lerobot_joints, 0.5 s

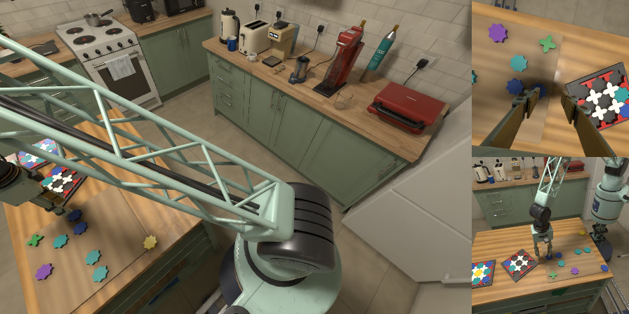R joints -35 54 91 0 33 -59, 741 497 73, 2 1 -100, 100 7 2, 61. Torso joints 262. Base. Camera 33 161 821, 43 -40 -81, -68 -73 0
{"j1.pos": -35.1, "j2.pos": 54.3, "j3.pos": 91.0, "j4.pos": -0.5, "j5.pos": 33.2, "j6.pos": -58.5, "grip.pos": 35, "t1.pos": 261.6, "forward.pos": 0.0, "left.pos": 0.0, "turn_left.pos": 0.0}

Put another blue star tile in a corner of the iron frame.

{"j1.pos": -36.1, "j2.pos": 54.1, "j3.pos": 95.0, "j4.pos": 0.0, "j5.pos": 30.7, "j6.pos": -56.6, "grip.pos": 35, "t1.pos": 261.6, "forward.pos": 0.0, "left.pos": 0.1, "turn_left.pos": 0.0}
